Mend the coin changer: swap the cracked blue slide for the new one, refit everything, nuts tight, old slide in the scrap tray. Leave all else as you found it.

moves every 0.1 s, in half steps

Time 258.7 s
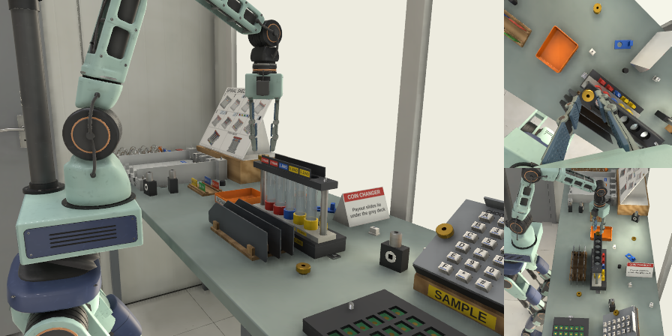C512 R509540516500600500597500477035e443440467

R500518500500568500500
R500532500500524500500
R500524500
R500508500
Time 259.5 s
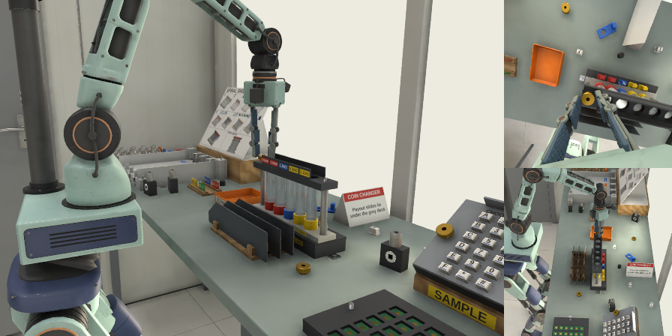C512 R509545516501600500586500449034e444440468

hold
hold
hold
hold
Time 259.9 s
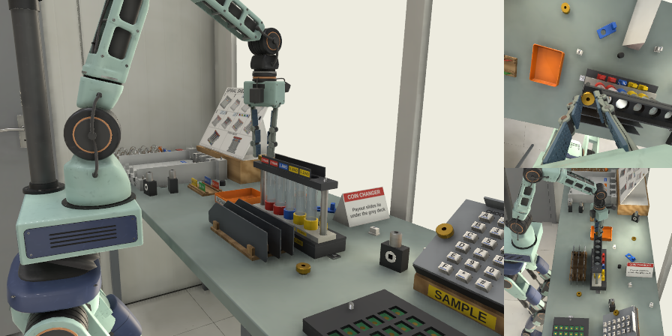C512 R509545516501600500586500449029e444440468

R500500500500492500500
R500500500500450500500
R500500500500408500500e508502490
R500500500500390500500
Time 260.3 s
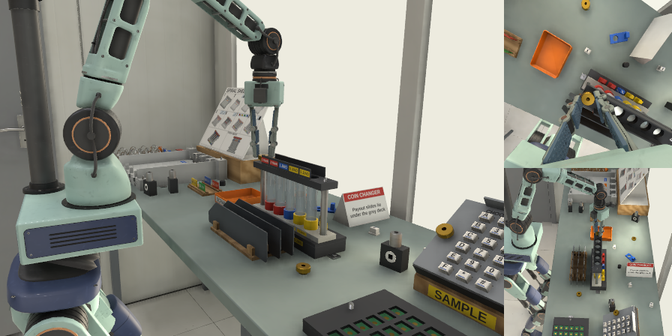C512 R509545516500600500598500483029e445440467

R500500500500386500500
R500500500500386500500
R500500500500384500500
R500500500500386500500
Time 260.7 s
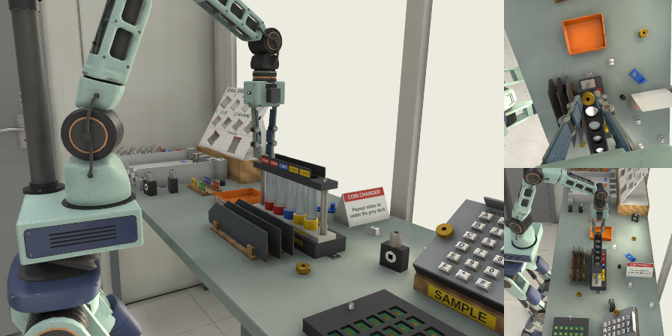C512 R509545516500600500577500564029e446441465

R500500500500384500500e510502486
R500500500500386500500
R500500500502384500500
R500500500502386500500
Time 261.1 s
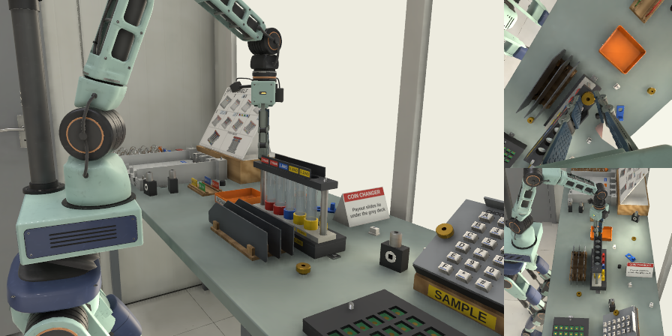C512 R509545516500600500500500600029e448441463

R500500500500386500500
R500500500500388500500e514504482
R500500500500386500500
R500500500500386500500
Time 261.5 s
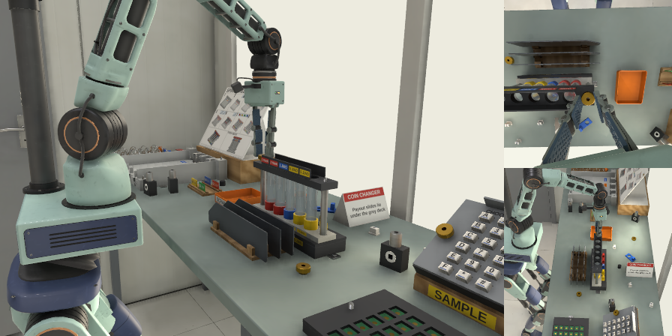C512 R509545516501600499423501564029e450442459

R500500500500386500500
R500500500500386500500
R500500500500384500500
R500500500500386500500e527512473
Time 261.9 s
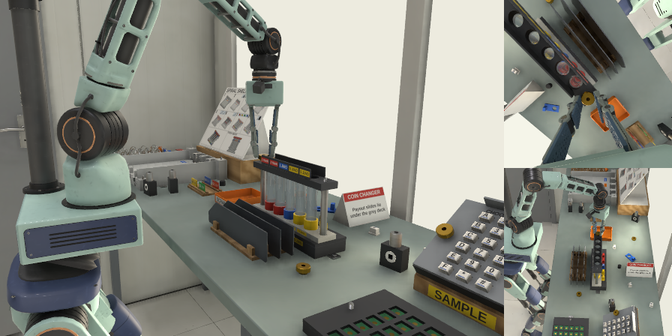C512 R509545516501600499402501483029e453443456

R500500500500386500500
R500500500500386502500
R500500500500386502500
R500500500500386502500
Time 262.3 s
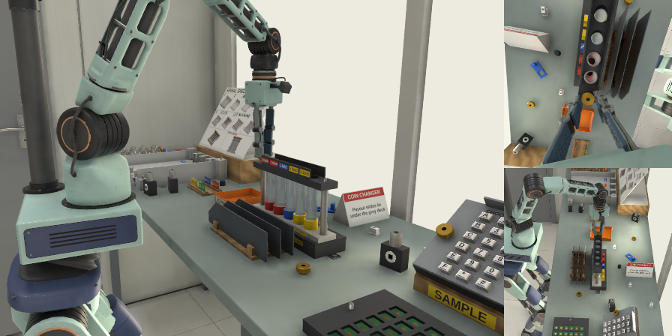C512 R509545516501600499450500414029e460446449

R500500500500392500500
R500500500500434500500
R500500500500480502500
hold
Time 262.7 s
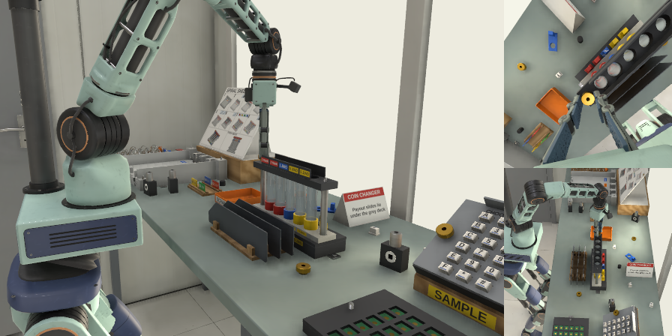C512 R509545516500600499499499400029e464450445

R500500500500500500500
R500500500500500500510
R500500500500500500506
hold
